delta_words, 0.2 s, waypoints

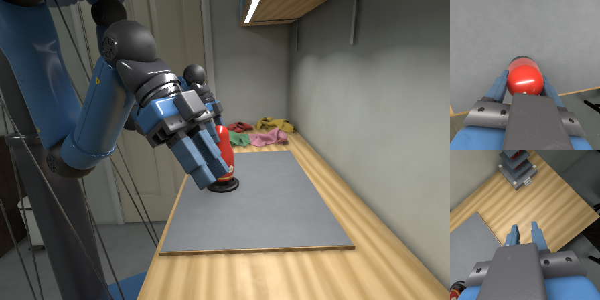R -28 154 352, 50 81 -30, -52 0 -85, 28. L -34 249 891, 32 94 -12, -36 0 -93, 67. Base. Camera 449, -2 32 95, 100 6 0

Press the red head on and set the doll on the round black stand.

R right 0 L down 4 tipaway 0 close 10 B500500500
